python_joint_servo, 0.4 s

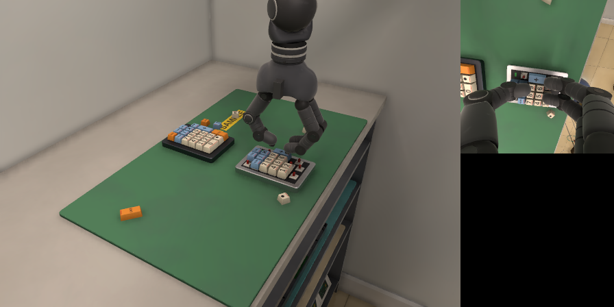R joints 113 30 -126 113 -61 9 -45, 700 -144 55, 0 0 -100, -83 -55 0, 20, tips 0 -23 160, 15 20 160, -15 20 160. Torso joints 694. Base. Camera 194 257 458, 73 -41 -55, -49 -87 -1
arm.servo_j([1.967, 0.524, -2.194, 1.967, -1.062, 0.163, -0.779])
arm.gripper.move(0.020)
arm.move_thumb(0.000, -0.023, 0.160)
arm.move_index(0.015, 0.020, 0.160)
arm.move_middle(-0.015, 0.020, 0.160)
torso.move(0.694)
base.move(0.000, 0.000, 0.000)

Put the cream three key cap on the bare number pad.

arm.servo_j([1.910, 0.468, -2.180, 1.670, -1.094, 0.253, -1.209])
arm.move_thumb(0.000, -0.022, 0.159)
arm.move_middle(-0.015, 0.021, 0.159)
torso.move(0.695)
